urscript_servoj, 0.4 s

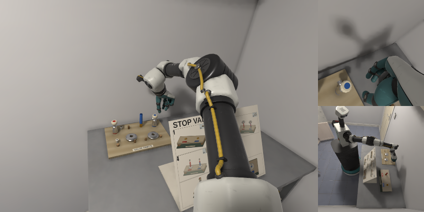R joints -37 125 52 -77 60 -103, 460 -685 996, 1 0 -100, -5 -100 0, 28, tips 15 25 124, 24 68 125, 6 68 125, -10 40 66, -22 39 59. Torso joints 280. Base. Head -55 26. Camera 89 -81 1405, 48 -73 -48, -81 -58 7
servoj([-0.6502, 2.1903, 0.9135, -1.3361, 1.0488, -1.7982])
rq_move(182)
set_thumb([0.015, 0.025, 0.124])
set_index([0.024, 0.068, 0.125])
set_middle([0.006, 0.068, 0.125])
set_ring([-0.010, 0.040, 0.066])
set_little([-0.022, 0.039, 0.059])
set_torso([0.280])
set_base([0.000, 0.000, 0.0000])
set_head([-0.9567, 0.4521])

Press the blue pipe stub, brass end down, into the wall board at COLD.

servoj([-0.7865, 2.3273, 0.8892, -1.1279, 0.8648, -2.0100])
set_base([0.000, 0.000, 0.0003])
